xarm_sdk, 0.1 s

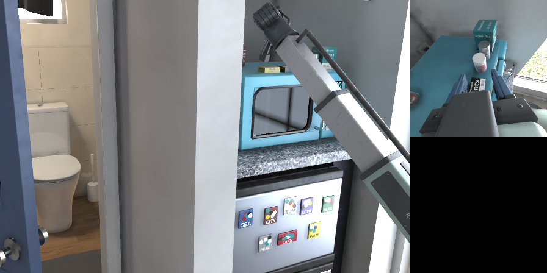R 752 25 1469, 34 -76 -55, -91 -41 0, 57. Camera -403 955 1592, 85 -45 -27, -46 -89 2
arm.set_servo_cartesian([752.0, 24.5, 1469.1, 179.9, -56.8, -65.9])
arm.set_gripper_position(517)

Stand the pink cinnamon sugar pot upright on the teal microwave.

arm.set_servo_cartesian([750.6, 22.6, 1469.3, 180.1, -56.7, -66.5])
